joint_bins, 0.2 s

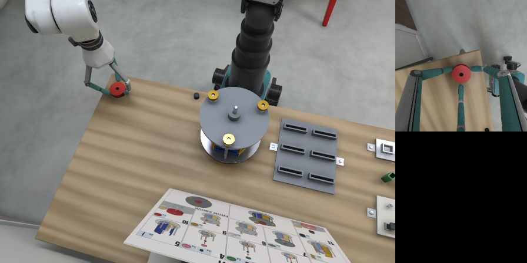R joints 84 79 -87 111 -95 83 71, 431 -359 23, 1 0 -100, -79 62 0, 56, tips 0 -33 200, 30 17 200, -30 17 200. Torso joints 294. Camera 782 75 738, -37 -17 -91, -35 94 -3

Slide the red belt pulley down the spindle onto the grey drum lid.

126 128 128 128 127 126 128 67 128 130 128 126 127 128 130 127 128 128
